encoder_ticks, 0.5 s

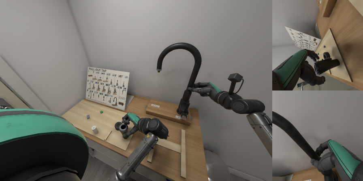R joints 43 19 -32 92 46 -43 65, 629 22 1032, 15 90 -40, 99 -16 2, 19, tips 24 31 123, 22 65 125, 8 64 124, -10 43 56, -22 42 51. L joints -2 -2 -23 124 -72 -115 7, 307 267 890, -48 60 -64, -78 -62 0, 64, tips 15 -8 124, 24 -86 125, 6 -86 125, -10 -40 66, -22 -39 59. Torso joints 270. Base. Head 32 31. Camera 119 48 1340, 67 46 -59, 53 -84 -5
2543,2266,1682,3096,2575,1559,2789,19,24,31,123,22,65,125,8,64,124,-10,43,56,-22,42,51,2027,2021,1790,3462,1224,743,2131,64,15,-8,124,24,-86,125,6,-86,125,-10,-40,66,-22,-39,59,270,0,0,2048,2417,2405

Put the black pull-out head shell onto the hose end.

2545,2263,1682,3094,2573,1556,2795,4,28,72,101,20,43,116,5,43,114,-10,43,56,-21,42,51,2027,2020,1790,3463,1224,743,2130,53,15,-13,124,24,-81,125,6,-81,125,-10,-40,66,-21,-40,60,270,0,0,2048,2417,2405
